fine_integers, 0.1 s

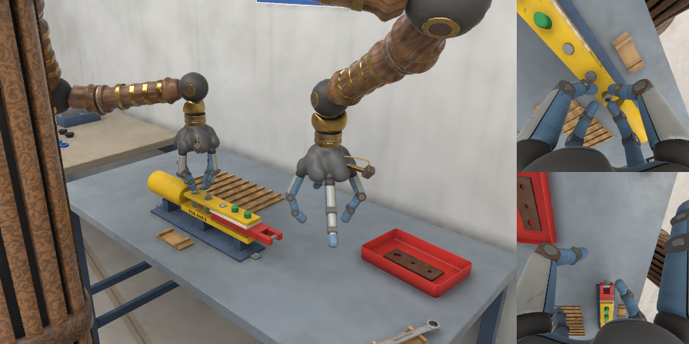R 488 -315 201, 0 0 -100, -71 70 0, 79, tips 0 -50 179, 144 0 160, 0 49 179, -144 0 160. L 471 135 155, -1 0 -100, -99 -16 1, 33, tips 0 27 179, 26 0 179, 0 -26 179, -26 0 179. Base. Camera -339 -927 735, 65 65 -38, 71 -71 0
48819,-31538,20135,-12061,28954,34,7939,0,-4966,17879,14374,24,15965,-4,4933,17860,-14366,33,15971,47113,13479,15536,23819,-20349,-44,3315,0,2663,17869,2637,28,17913,-40,-2611,17893,-2601,-26,17911,0,0,0

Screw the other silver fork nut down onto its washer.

48828,-31544,20119,-12063,28959,23,7968,0,-4961,17884,14695,24,15649,-4,5019,17906,-14627,33,15721,47119,13824,15562,27820,-14636,-26,3312,0,2675,17918,2659,23,17919,-43,-2590,17889,-2669,-19,17846,6,-4,-1
